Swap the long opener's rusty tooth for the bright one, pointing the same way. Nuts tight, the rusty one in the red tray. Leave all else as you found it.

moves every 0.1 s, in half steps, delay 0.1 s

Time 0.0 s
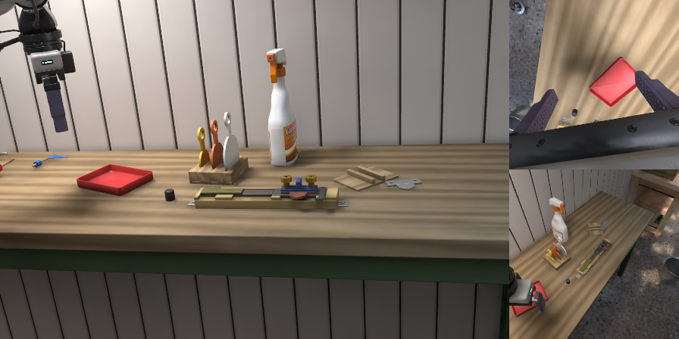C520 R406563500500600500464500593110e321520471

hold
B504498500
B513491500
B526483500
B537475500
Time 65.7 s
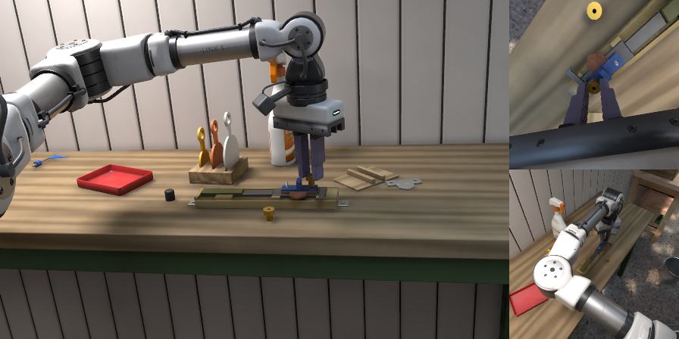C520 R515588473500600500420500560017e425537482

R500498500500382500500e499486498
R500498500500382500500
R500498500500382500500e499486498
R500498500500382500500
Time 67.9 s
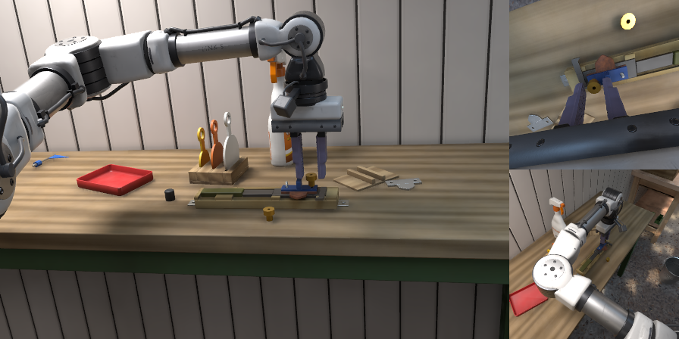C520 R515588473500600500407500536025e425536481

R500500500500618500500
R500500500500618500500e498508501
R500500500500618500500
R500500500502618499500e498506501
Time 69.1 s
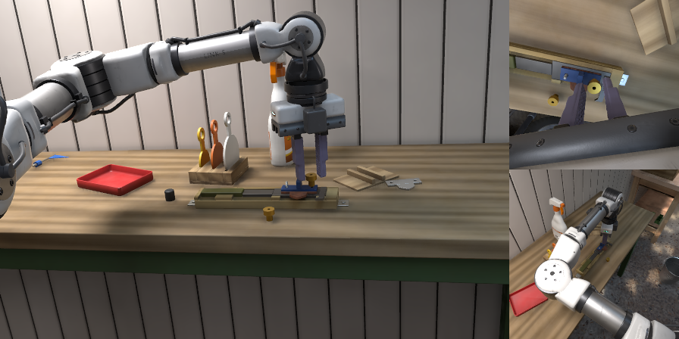C520 R515588473500600500599500512025e426542482

R500502500500530500500
R500500500
hold
R500500500500500500500
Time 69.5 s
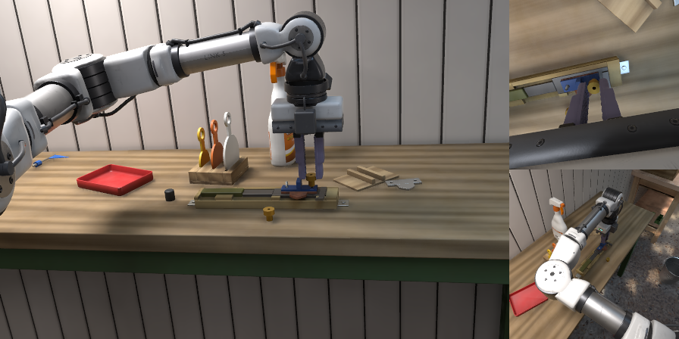C520 R515588473500600500598500479016e426543482

R500500500500500500493
R500500500500500500504
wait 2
R500500500500450500500e496490500
R500500500500402500500
R500500500500384500500e496490500
R500500500500382500500
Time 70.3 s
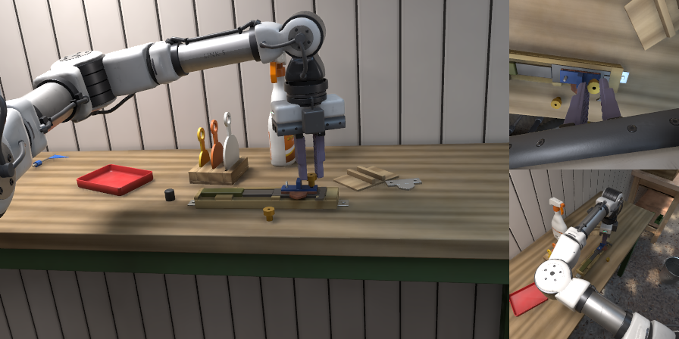C520 R515588473500600500597500525016e426542482

R500500500500382500500
R500500500500382500500e502490499
R500500500500382500500
R500500500500380500500e497486499
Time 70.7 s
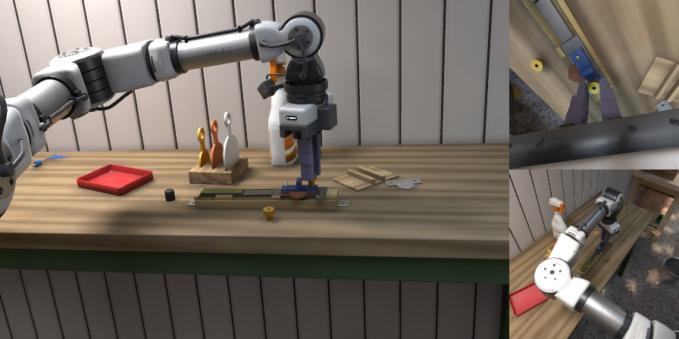C520 R515588473500600500541500591016e426540482

R500500500500380500500
R500500500500382500500
R500500500500382500500e502490499
R500500500500382500500
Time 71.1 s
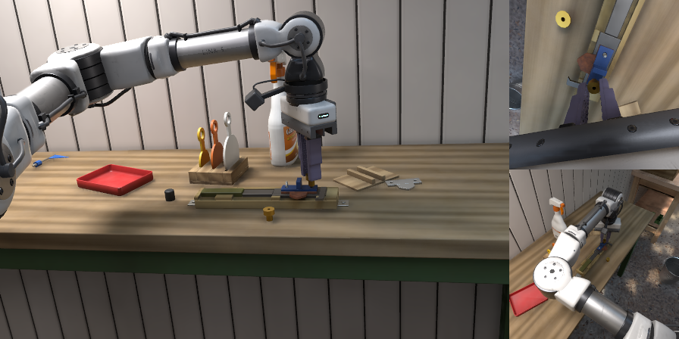C520 R515588473500600500455500589016e425539482

R500500500500382500500e497488499
R500500500500382500500
R500498500500382500500e499484498
R500498500500382500500
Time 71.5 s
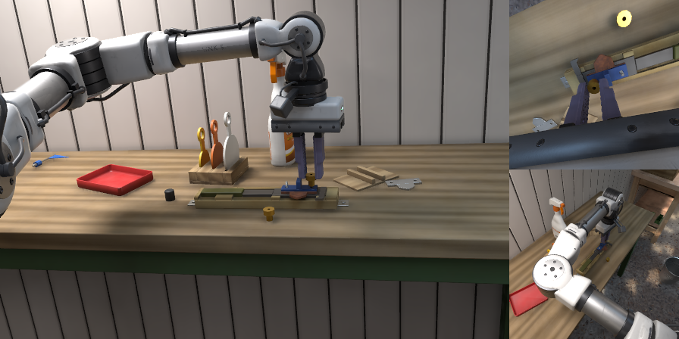C520 R515588473500600500402500521016e425536481

R500498500500382500500e501482497
R500498500500382500500
R500496500500382500500e497482497
R500498500499390498500
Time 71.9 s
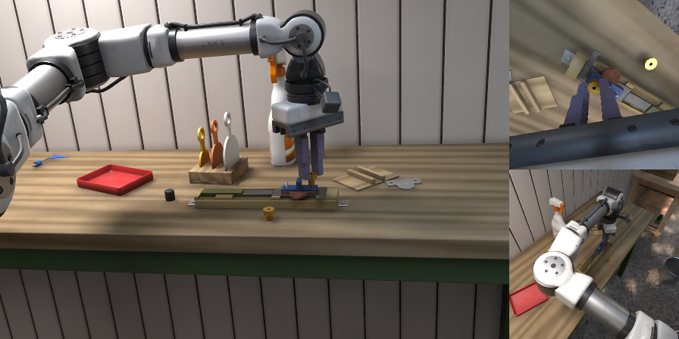C520 R515588473500600500429500429016e425532481

R500498500500430500500
R500500500500474500500
hold
R500500500
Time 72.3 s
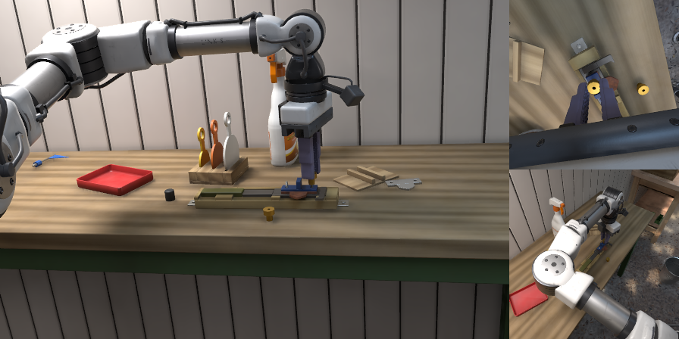C520 R515588473500600500455500411016e425531481

R500496500
R500488500
R499478498500506500500
R498474490500538500500e501486497
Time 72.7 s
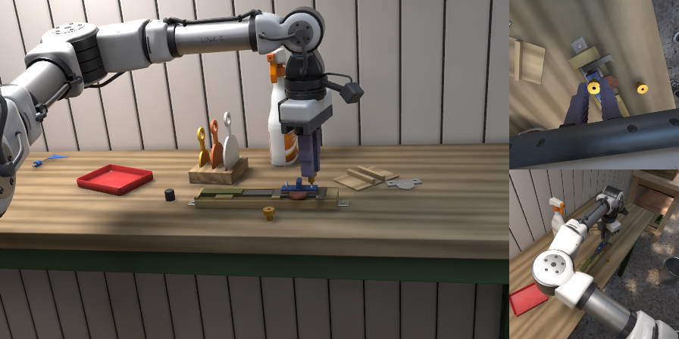C520 R515586473500600500454500411016e425531481

R496476482500572500500e499490498
R496486471500588500500e500500500
R495494465500590500500
R494500463500590500500
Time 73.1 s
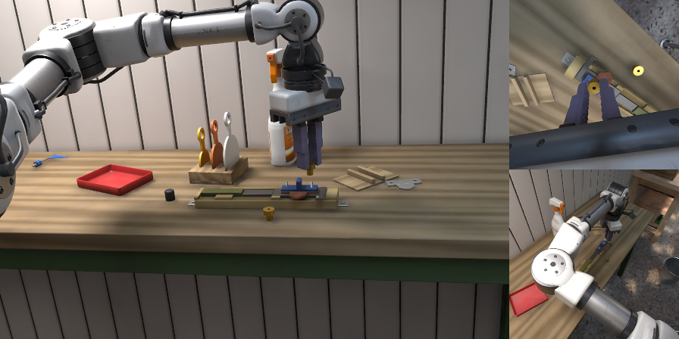C520 R515582468500600500415500447016e425529480

R494506463498590501500e503516503
R494510463498592501500e505516502
R493514466500592500500e505520502
R495520469500590500500e505520502
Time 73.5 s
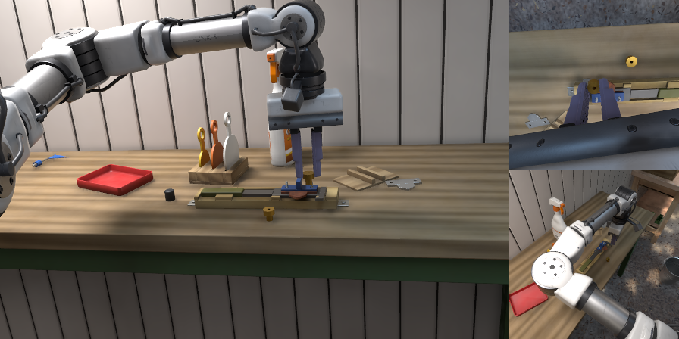C520 R513583460500600500401500513016e425533481

R495524474500590500500e505522502
R496530482500590500500e503528503
R498536490500586500500e499526503
R498540496500572500500
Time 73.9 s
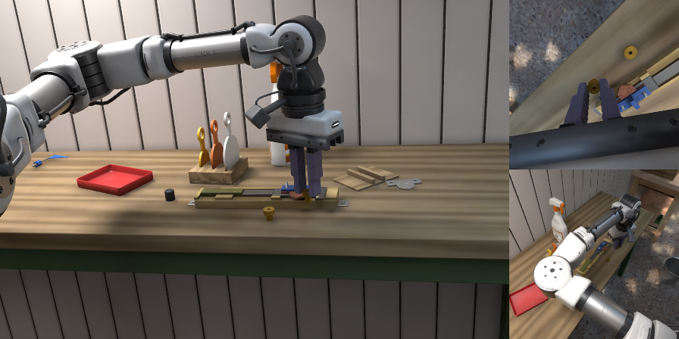C520 R512589455500600500431500572016e426538482

R499538498500552500500
R500528500500528500500
R500518500
R501508502
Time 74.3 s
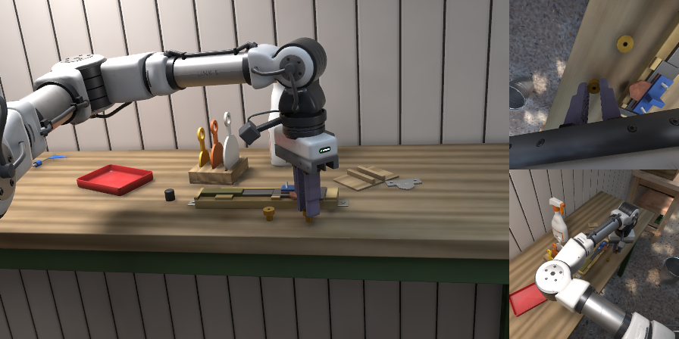C520 R512596455500600500457500590016e426543482

hold
R500502500
hold
R500502500500500500513
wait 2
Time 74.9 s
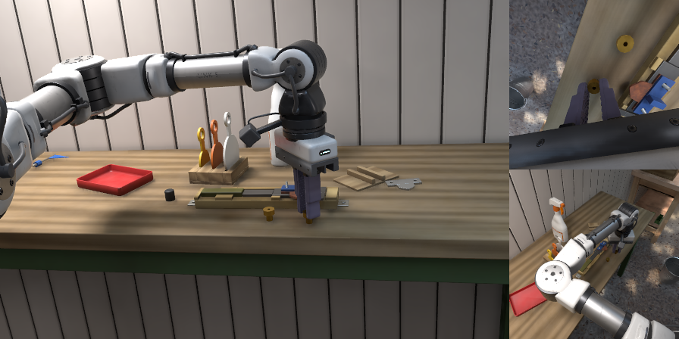C520 R512597455500600500457500590019e426544482

hold
hold
hold
R500490500
R500480500500506500486
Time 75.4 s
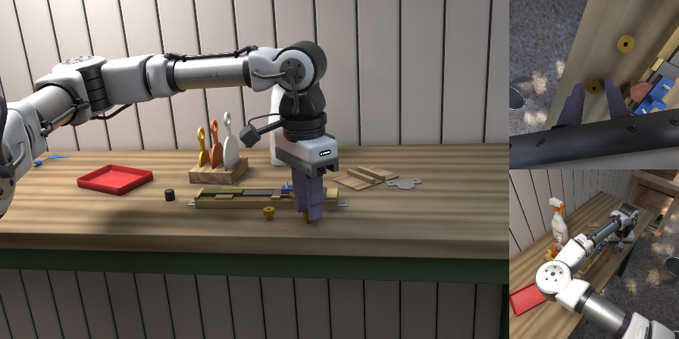C520 R512597455500600500457500590029e426544482

R499472503500538500500
R500470504500572500500e502488499
R499472512500586500500e496484500
R497474517500588500500
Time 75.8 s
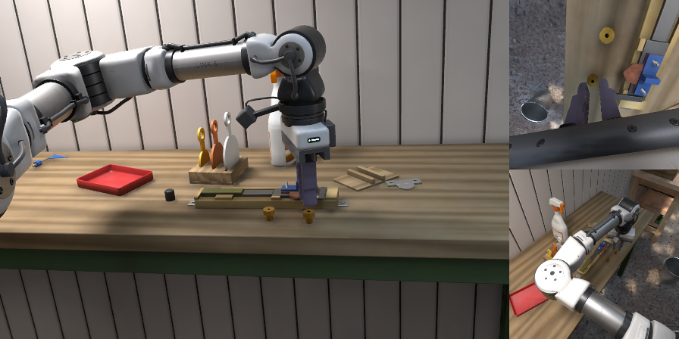C520 R512591455500600500492500600015e426542482

R496478521500588500500
R498480525500590500500e494498501
R497486528500590500500e494500501
R495488528500590500500e494502501
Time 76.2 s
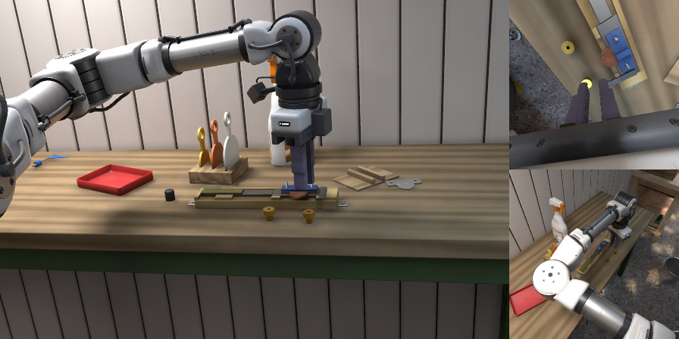C520 R511586461500600500556500583015e424541482

R496492530500590500500e494502501
R497494532502590499500e494502501
R495496533500588500500e492508501
R494498531500586500500e492510501
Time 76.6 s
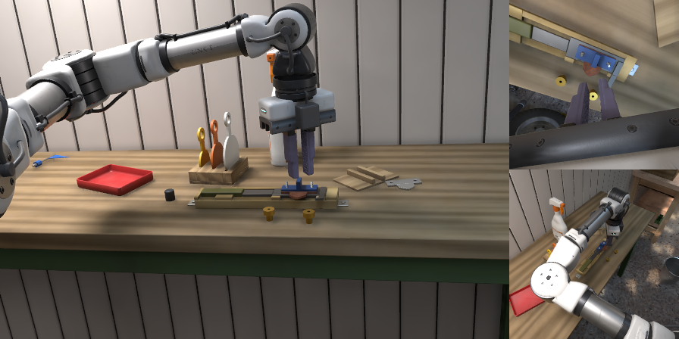C520 R511584467500600500595500530015e423541482

R496500526500576500500e494504501
R498500521500560500500e494504501
R499500512500534500500e500500500
hold
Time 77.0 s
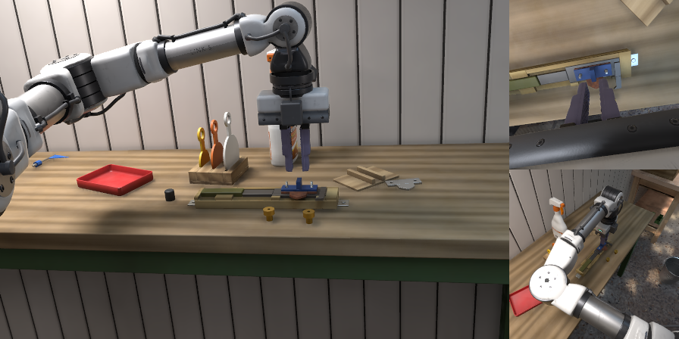C520 R510584472500600500598500480015e422543482

hold
hold
R502506504
R502512505
R502520505
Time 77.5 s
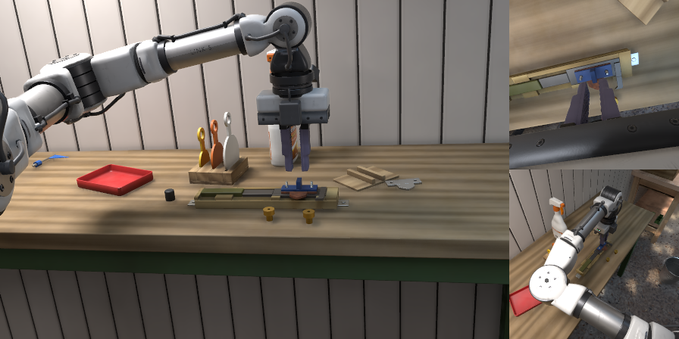C520 R510585473500600500598500478015e421543482

R502524504
R501526502
R500526500
R500516500
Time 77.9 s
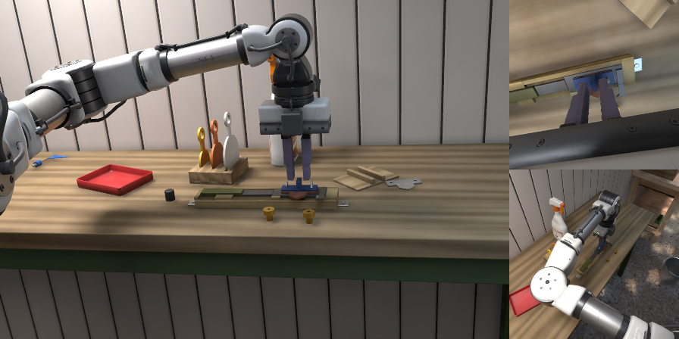C520 R510590474500600500598500479015e421546482

hold
hold
R500500500500502500484
hold
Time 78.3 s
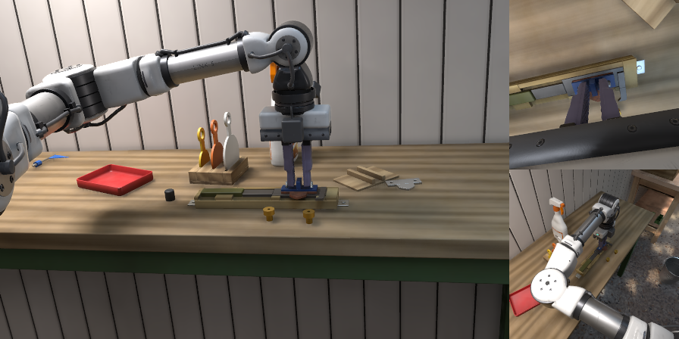C520 R510592474500600500598500478015e421547482

hold
hold
hold
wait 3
R500492500
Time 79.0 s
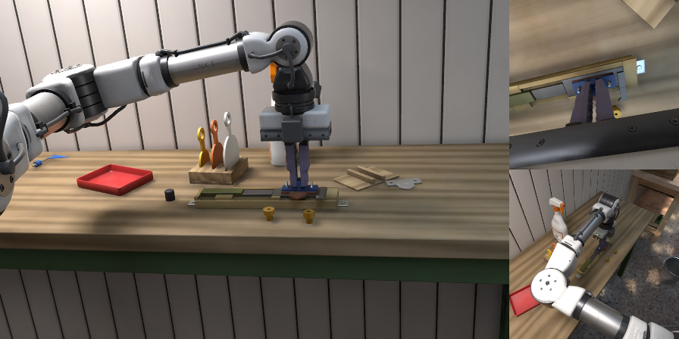C520 R510592474500600500597500478006e421547482

R500484500
R500476500
R500474500
R502472510
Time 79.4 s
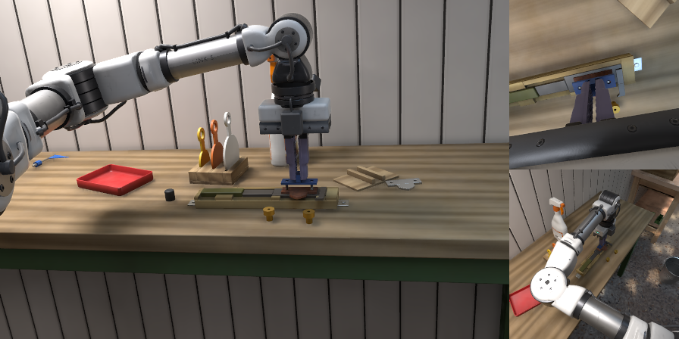C520 R510588474500600500597500478006e421546482

R504476524e502482499
R509492544500498500500e502490499
R512512556e506504499
R511538548e504518500
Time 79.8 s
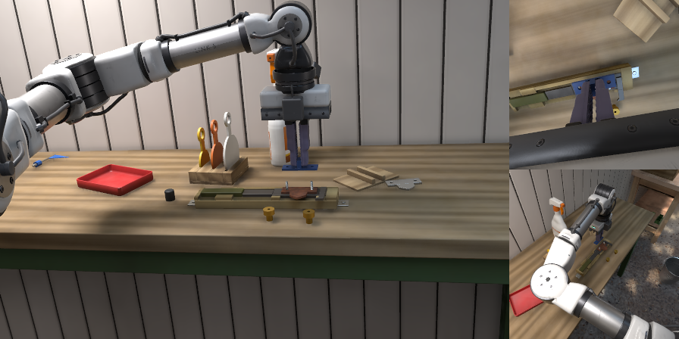C520 R512585481500600500598500478006e422543482

R505554531502500499500e501526502
R502552514e494522501
R500540504
R500526500
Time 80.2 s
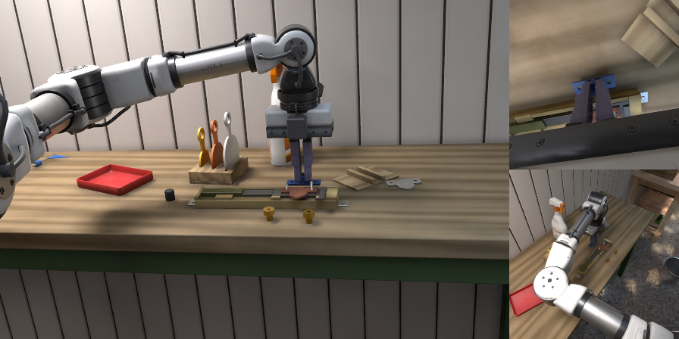C520 R513595487500600500598500478006e423547482

R500518500
R500510500
hold
hold
R500502500500500500515
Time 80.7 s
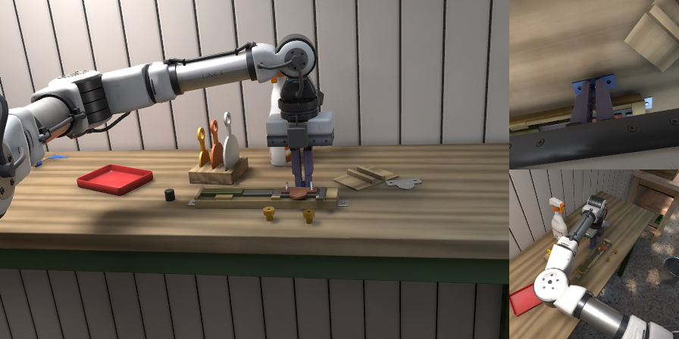C520 R513598486500600500598500479006e423549482

hold
hold
hold
hold
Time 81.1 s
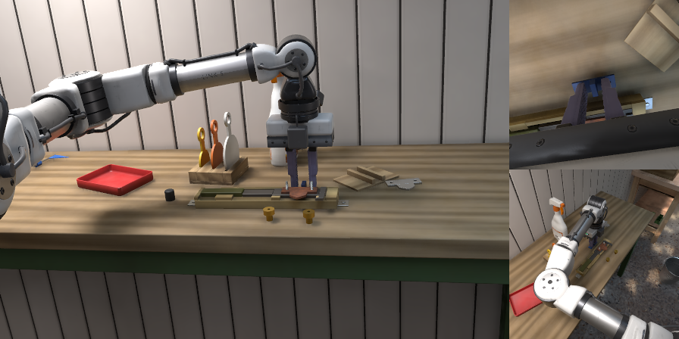C520 R513599486500600500598500478021e423550482

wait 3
R500488500
R498474496500500500518
R496458482
R493450466
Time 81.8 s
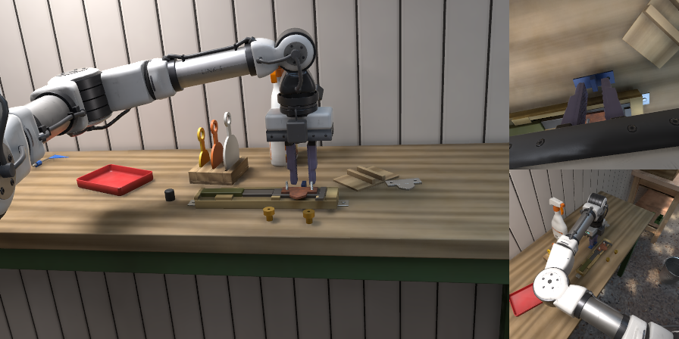C520 R513595486500600500598500479021e423548482

R489456441e489476500
R483472424e489482500
R485488432
R490496454
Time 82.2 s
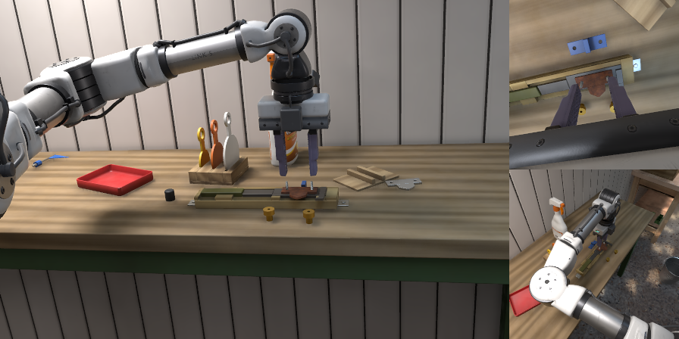C520 R510587471500600501598500479039e421544482

R496500477
hold
hold
hold
R500510500
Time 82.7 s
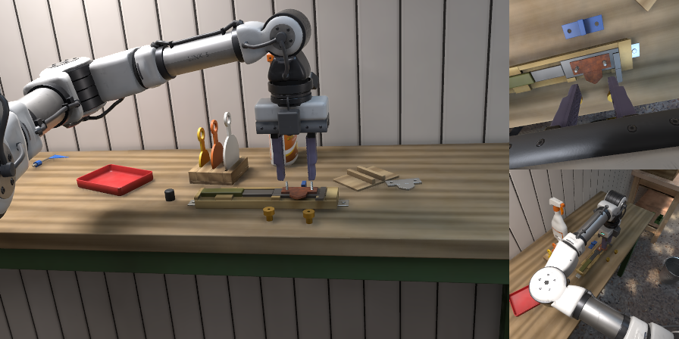C520 R509587468500600501598500479039e421544482

R500518500
R500526500
R500530500
R500528500
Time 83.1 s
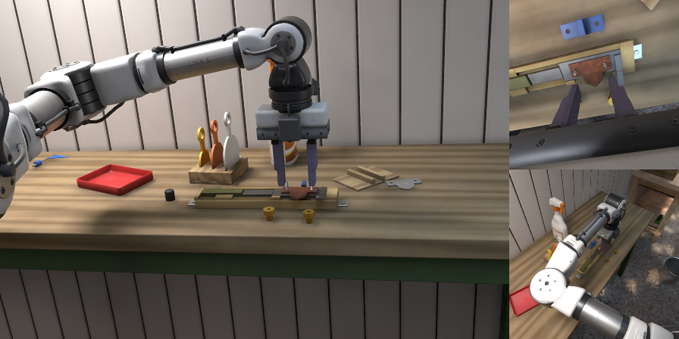C520 R509590468500600500598500478039e421546483

R500520500
R500512500
hold
hold
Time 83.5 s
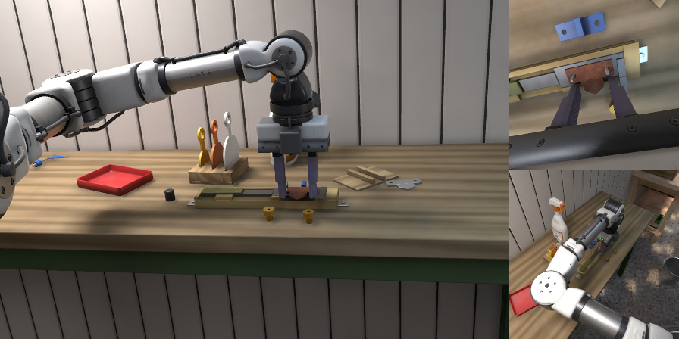C520 R509595468500600500598500479039e420549483

R500500500500500500481
hold
hold
hold
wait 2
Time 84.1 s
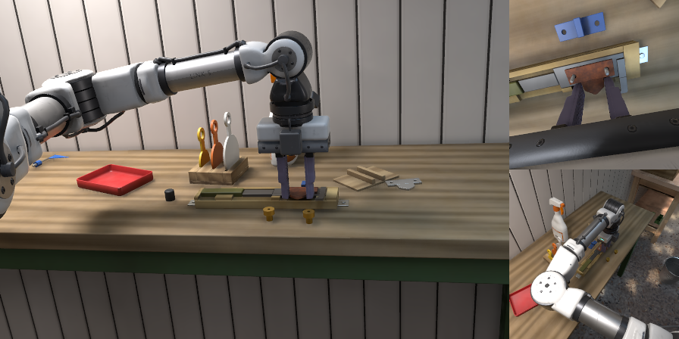C520 R509595468500600500598500479029e420549483

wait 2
R500490500
R500480500
R500472500e503480501
R496468502e497476499
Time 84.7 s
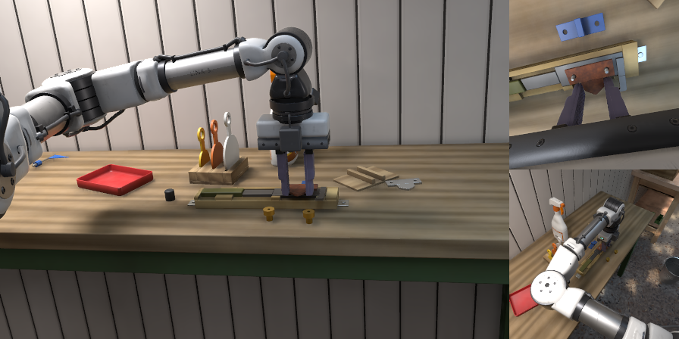C520 R509593468500600500598500478028e421548483

R483468510500502500500
R463474519500506500500e461470500
R436484533500508500500e431464498
R414494543500510500500e410480495
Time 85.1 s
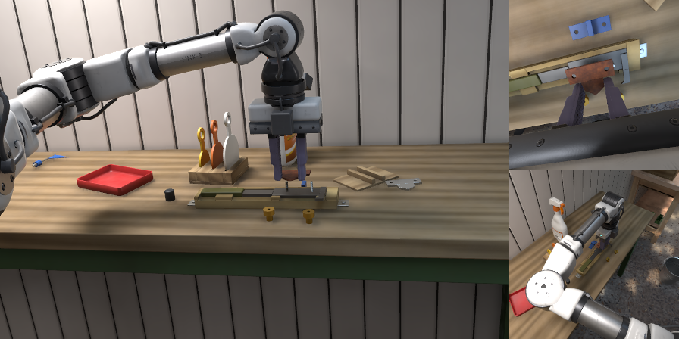C520 R505587470500600500597500476028e416543483

R405498547498512501500e399500491
R403500548498512501500e401510485
R404500550500510500500e408510480
R402500551500512500500e410510475
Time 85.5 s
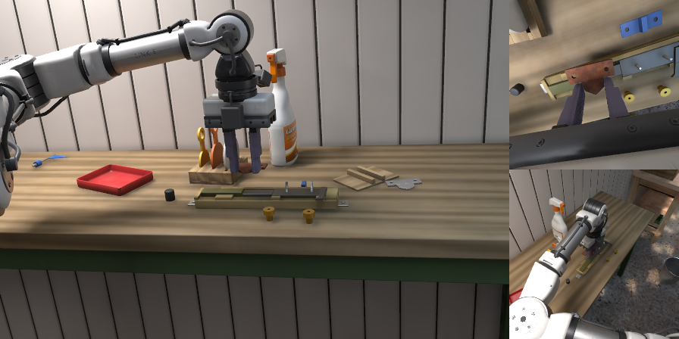C520 R486586480500600500595500468028e396541481

R402500551500512500500e414510471
R401500549501512502500e414488464
R403498548501512502500e418474460
R403498548500510500500e426482459
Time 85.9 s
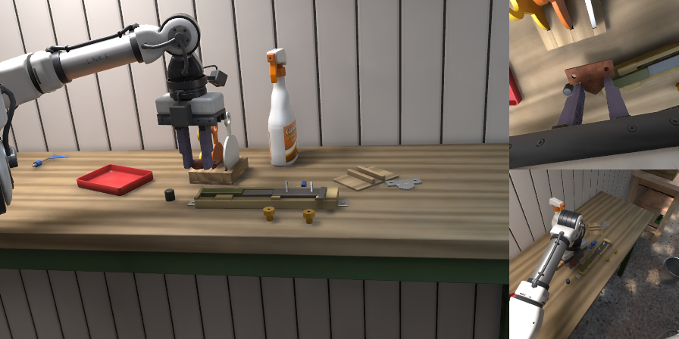C520 R464586492500600500592500460028e376542474

R402500551500510500500e434502460
R402500551500512500500e443506462
R404500550500512500500e448506462
R403500548501512502500e456506465
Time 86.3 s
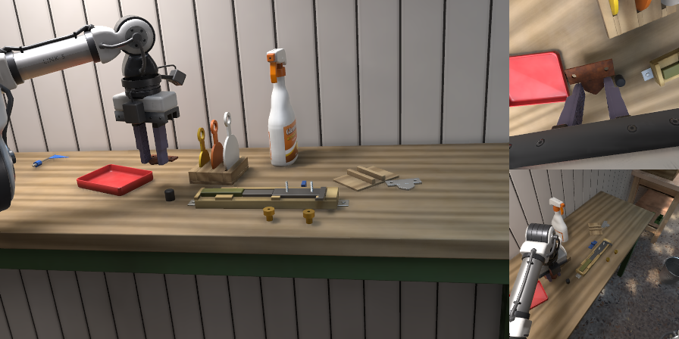C520 R443586503501600500588499452028e361541465

R407502546501510502500
R416506542500510500500e472540477
R443516530500508500500
R468524517e495556494
